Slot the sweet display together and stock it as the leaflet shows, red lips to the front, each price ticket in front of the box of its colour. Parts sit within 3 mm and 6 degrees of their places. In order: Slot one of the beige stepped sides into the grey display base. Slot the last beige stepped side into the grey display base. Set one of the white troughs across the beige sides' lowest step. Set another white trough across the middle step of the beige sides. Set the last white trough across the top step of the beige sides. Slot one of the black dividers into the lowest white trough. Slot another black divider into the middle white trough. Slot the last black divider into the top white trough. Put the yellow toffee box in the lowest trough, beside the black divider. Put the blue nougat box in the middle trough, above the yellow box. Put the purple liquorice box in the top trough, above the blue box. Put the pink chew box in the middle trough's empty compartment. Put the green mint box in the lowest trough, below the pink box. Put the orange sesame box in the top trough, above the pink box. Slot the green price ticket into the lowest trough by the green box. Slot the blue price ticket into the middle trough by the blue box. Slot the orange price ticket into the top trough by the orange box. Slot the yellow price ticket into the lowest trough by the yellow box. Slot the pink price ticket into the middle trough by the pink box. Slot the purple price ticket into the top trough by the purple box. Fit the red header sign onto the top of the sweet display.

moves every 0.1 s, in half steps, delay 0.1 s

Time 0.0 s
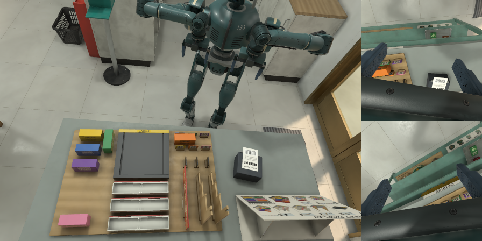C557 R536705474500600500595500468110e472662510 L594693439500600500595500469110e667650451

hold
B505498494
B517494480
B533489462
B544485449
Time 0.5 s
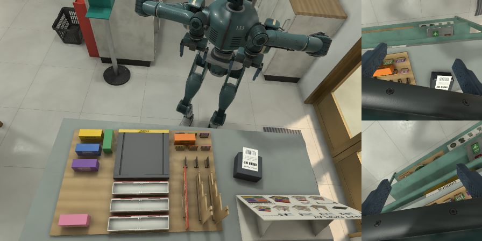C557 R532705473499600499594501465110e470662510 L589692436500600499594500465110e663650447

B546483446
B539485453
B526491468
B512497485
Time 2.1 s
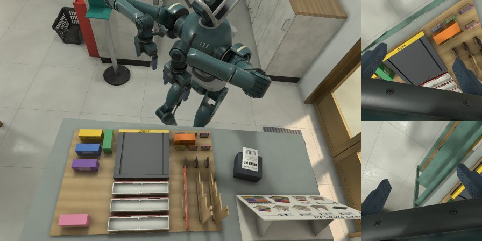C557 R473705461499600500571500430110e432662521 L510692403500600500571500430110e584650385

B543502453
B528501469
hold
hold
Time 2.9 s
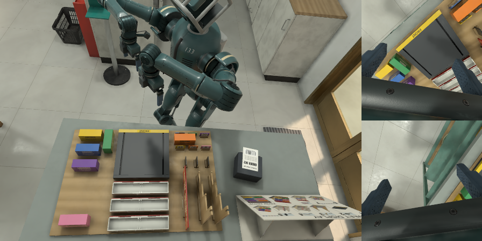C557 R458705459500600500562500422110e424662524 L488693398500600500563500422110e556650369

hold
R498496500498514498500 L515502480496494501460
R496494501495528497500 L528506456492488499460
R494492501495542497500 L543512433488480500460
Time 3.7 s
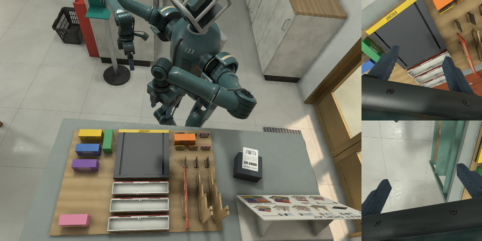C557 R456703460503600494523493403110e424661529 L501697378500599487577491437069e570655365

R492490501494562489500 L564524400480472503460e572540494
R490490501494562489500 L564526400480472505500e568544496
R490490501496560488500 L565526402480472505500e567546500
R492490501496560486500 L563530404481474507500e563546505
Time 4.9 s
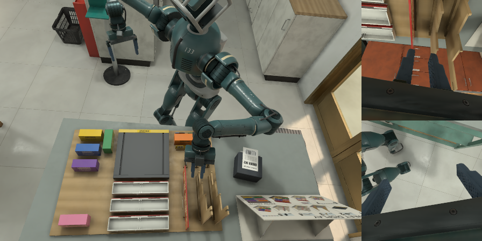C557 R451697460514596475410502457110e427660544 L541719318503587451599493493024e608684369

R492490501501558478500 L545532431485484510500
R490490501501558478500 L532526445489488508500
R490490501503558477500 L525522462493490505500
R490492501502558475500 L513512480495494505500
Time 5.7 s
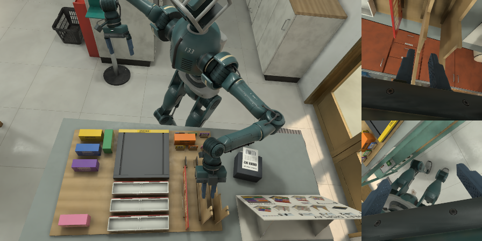C557 R448694461520591464414534538110e430661552 L550726303503582443600501506024e613690372

R490498501504556471500
R490498503506554471500
R492500501506554471500
R492498501506554469500
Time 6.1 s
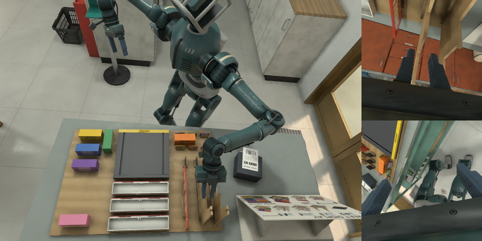C557 R446694461524588458445547569110e431663556 L550726303503582443600500506024e613690372

R492498501508552469500
R490498501507552467500
R490498501507552467500e509502517
R490498503507552467500
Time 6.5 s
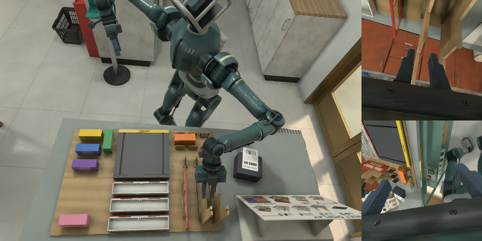C557 R444693462527584453488552585110e431665559 L550726303503582443600500506024e613690372

R490498501509550466500 L500500500
R492500501509550464500
R490498501509550462500
R490498503511548462500
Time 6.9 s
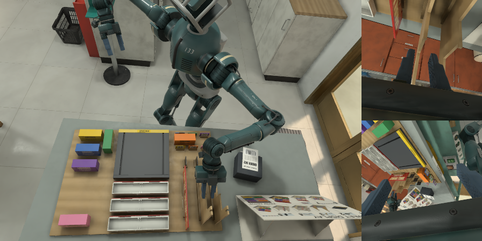C557 R442693462529580447532544584110e433666562 L550726303503582443600500506024e613690372

R490498503511548462500
R492498501511548462500
R492498501511546462500
R492498501509540464500
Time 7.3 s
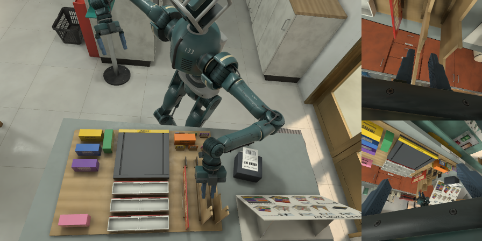C557 R440692462532576443569523569110e434668565 L550726303503582443600500506024e613690372

R492498501508534469500e505502509
R494500501506526475500e505498507
R496500501506518483500
R498500500503510490500
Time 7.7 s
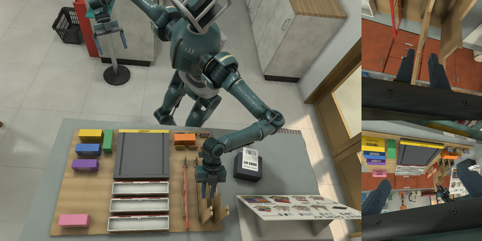C557 R439692463534572440586503552110e435668567 L550726303503582443600500506024e613690372

hold
hold
hold
L498508500500502498500
L496518503
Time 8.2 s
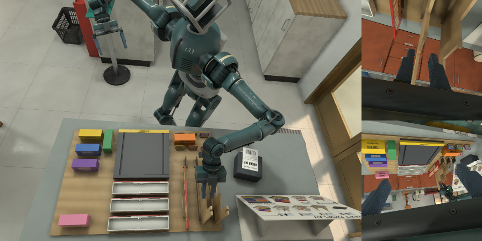C557 R439692463534571439587500549110e435669567 L550727303503582443600500506024e613690372

L498532502500502498500
L500544500
L500554500
L500556498
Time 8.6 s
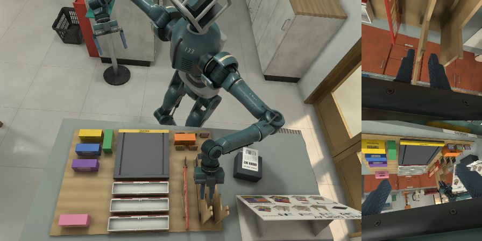C557 R439692463534571439587500549110e435669567 L550733304503582442600499505024e613690372

L498546500
L500530500
L500514500
hold
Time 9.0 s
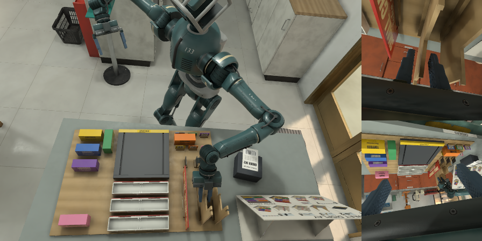C557 R439692462534571439587500549110e435669567 L550742304503582442600499504024e613690372

hold
L500500500500500500476
hold
hold
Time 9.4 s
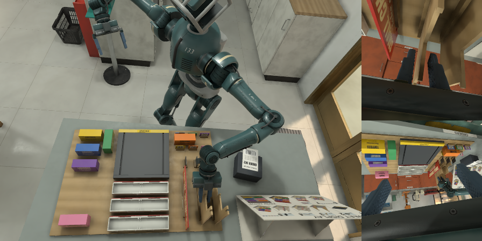C557 R439692463534571439587500549110e435669567 L550743303503582442600499505018e613690372

hold
hold
hold
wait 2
L500482502
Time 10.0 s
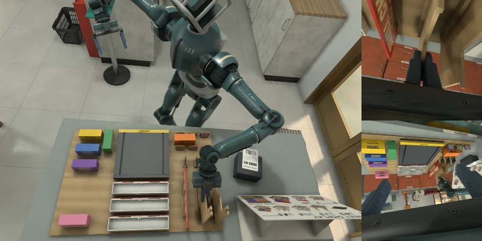C557 R439692463534571439587500549110e435669567 L550743303503582442600499505006e613690372

L500462502
L496440503
L491424509
L474418530
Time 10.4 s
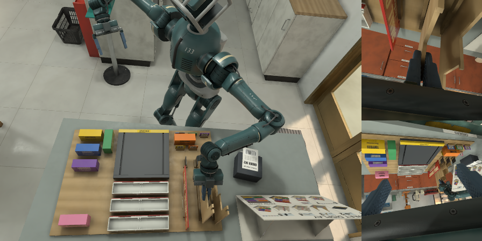C557 R439692462534571439587500549110e435669567 L550734304503582442600499505006e613690372

L457420551
L445430565
L437440570
L432460577
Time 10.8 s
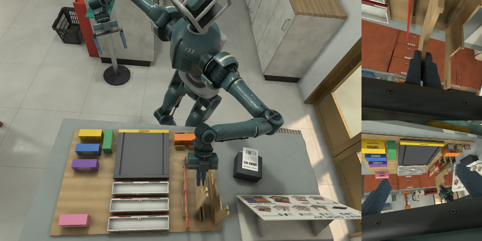C557 R439692463534571439587500549110e435669567 L540718315503582442600499505006e610687370

L429480581
L429504583e448458479
L429520583e443458480
L429530581
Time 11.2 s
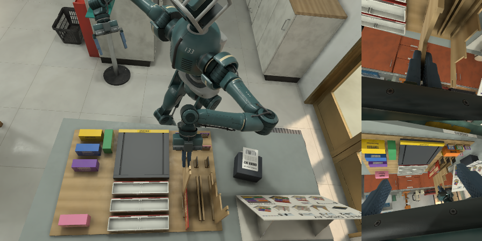C557 R439692462534571439587500549110e435669567 L526715332504581442600499505006e600679365

L429540581502500502500
L432544577
L440546571
L450546558
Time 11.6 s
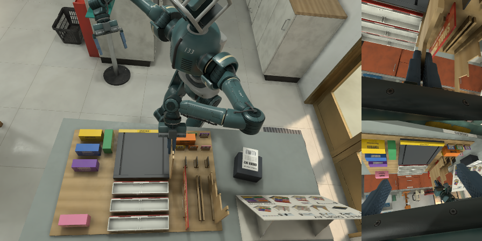C557 R439692462534571439587500549110e435669567 L511723348503582442600500505006e584673361

L462546544
L477544526
L491538509
L498522500
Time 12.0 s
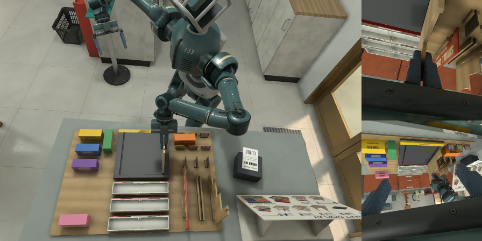C557 R439692463534571439587500549110e435669567 L505733356503582443600500505006e571673359

L500506500
hold
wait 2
L502502500
L502504500
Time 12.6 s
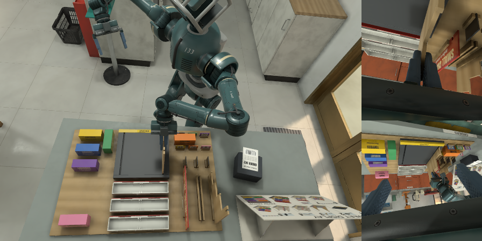C557 R439692462534571439587500549110e435669567 L505735356503582443600500505006e570674359

L502506500500500498500
L500508500
L500508500
L500510500
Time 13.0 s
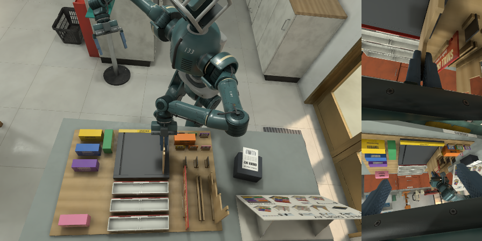C557 R439692463534571439587500549110e435669567 L505736356504582443600499505006e570674359

L500512500e496498501
L500514500
L500512500
L500510500
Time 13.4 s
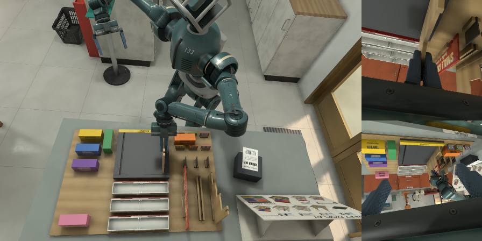C557 R439692463534571439587500549110e435669567 L505738356504582442600499505006e569675359

hold
L500502500
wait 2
L500502500500500500516
hold
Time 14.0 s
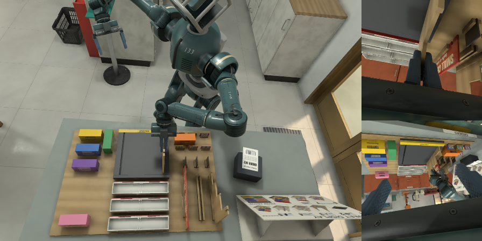C557 R439692463534571439587500549110e435669567 L505740356504582442600499505006e569675359

hold
hold
hold
hold
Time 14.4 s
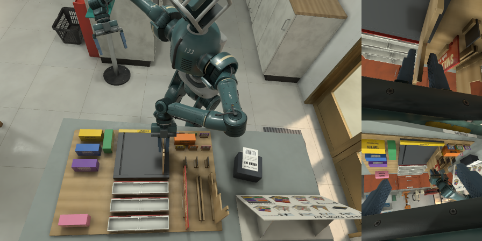C557 R439692463534571439587500549110e435669567 L505740356504582442600499505022e569675358

hold
hold
hold
hold
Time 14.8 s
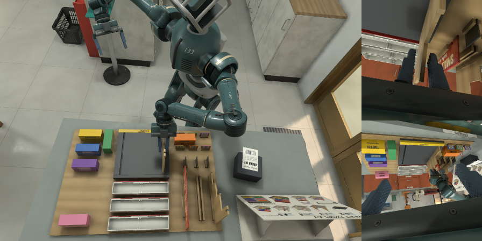C557 R439692463534571439587500549110e435669567 L505740356504582442600499505022e569675358

hold
L500484500
L500464500
L500442500
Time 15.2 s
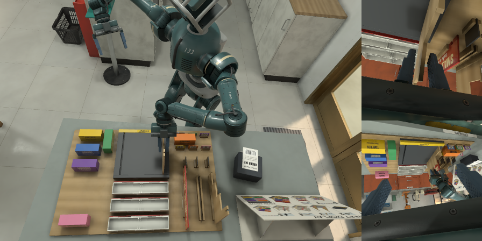C557 R439692462534571439587500549110e435669567 L505739356504582442600499505022e569675359

L502424500
L507410495
L514400488502500500500
L525400478504500501500e544474512
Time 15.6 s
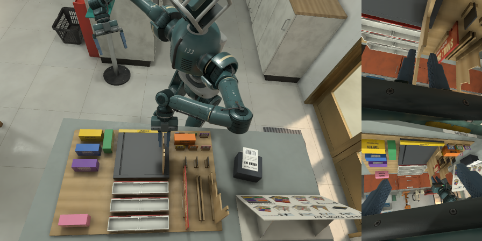C557 R439692463534571439587500549110e435669567 L505724355504582442600499505022e573670360

L536408469506500501503e554482512
L552436454508500501500e564504511
L562470442510500499500e572528508
L571502435512500498500e578540511
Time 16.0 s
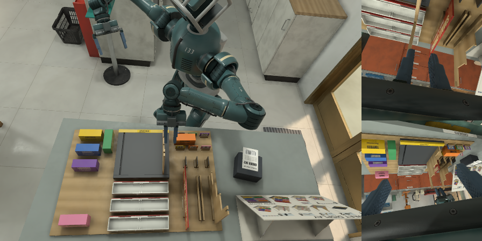C557 R439692463534571439587500549110e435669567 L513705349503584446600500505025e584667362

L575522431512500500500
L577532430512498500500
L577534430512498500500
L577536432512500500500
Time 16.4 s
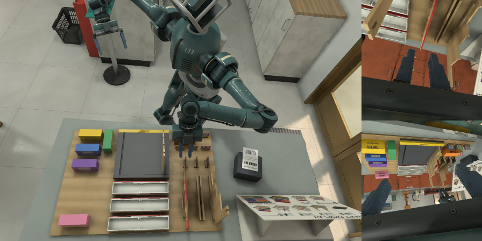C557 R439692463534571439587500549110e435669567 L528708335503589454600499505025e599677365

L575540433512500500500
L573542433512500500500
L573542435512500500500
L573542435510500501500
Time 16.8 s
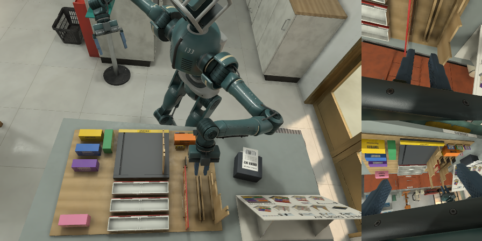C557 R439692463534571439587500549110e435669567 L544717321502593463600499505025e609686369

L570540437510500501500
L563536444510500501500
L552532452508500501500
L541528464506498501500
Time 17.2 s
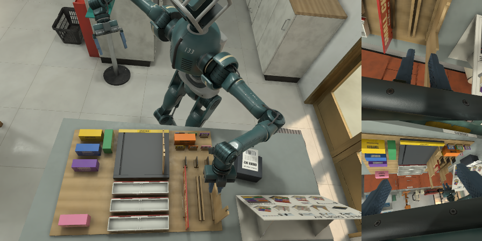C557 R439692463534571439587500549110e435669567 L559725308502596471600499505025e613689372

L529522474
L514512486502500500500
L505504495
hold
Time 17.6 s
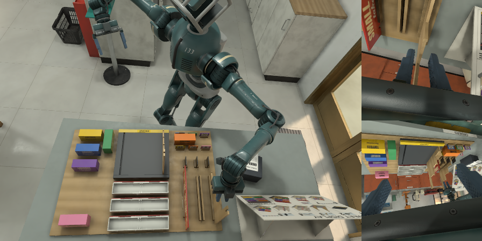C557 R439692462534571439587500549110e435669567 L565730302501597474600500505025e613689372

hold
hold
L498510500
L498520500498500498500
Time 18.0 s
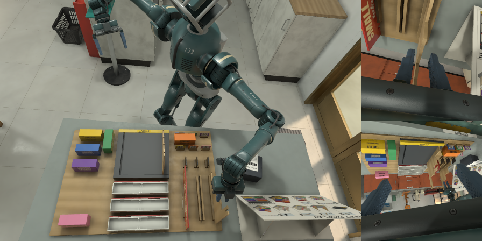C557 R439692463534571439587500549110e435669567 L565730302502597474600500505025e613689372

L500532500
L500540500
L500544500
L500542500
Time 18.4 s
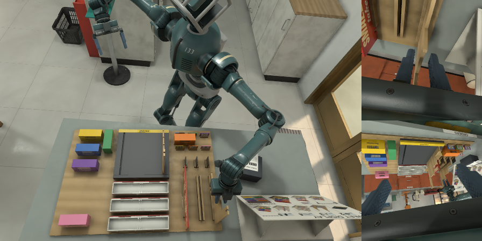C557 R439692463534571439587500549110e435669567 L565737302502596474600499505025e613690372

L500530500
L498518500
L498508500
hold
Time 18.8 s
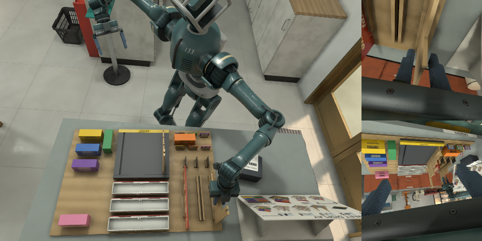C557 R439692463534571439587500549110e435669567 L565743302502596474600499505025e614690372

hold
L500500500500500500475
hold
hold
hold
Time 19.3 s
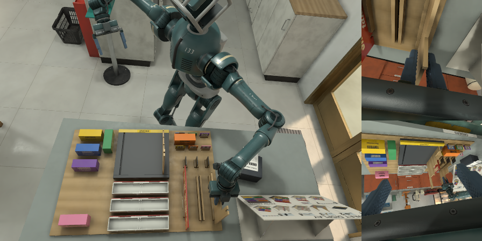C557 R439692463534571439587500549110e435669567 L565743302502596474600499505011e614690372

hold
hold
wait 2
L500482500
L500462500
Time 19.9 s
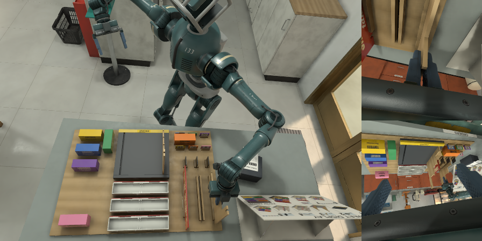C557 R439692463534571439587500549110e435669567 L565743302502596474600499505005e614690372

L496438503
L491422505
L468414515
L445414524
